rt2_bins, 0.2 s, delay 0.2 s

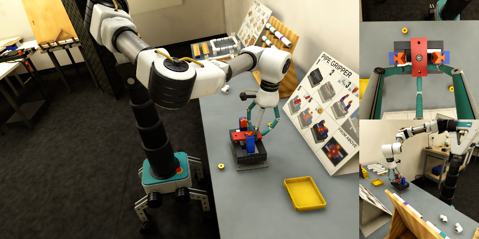R 473 -345 103, -17 2 -98, 55 83 -8, 38, tips 0 -28 199, 26 16 199, -15 9 197. Base. Camera 251 -1018 740, -7 80 -59, 98 -6 -19

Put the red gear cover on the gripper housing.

0 128 128 128 128 128 128 222 128 128 128 128 128 128 128 128 128 128 128 128
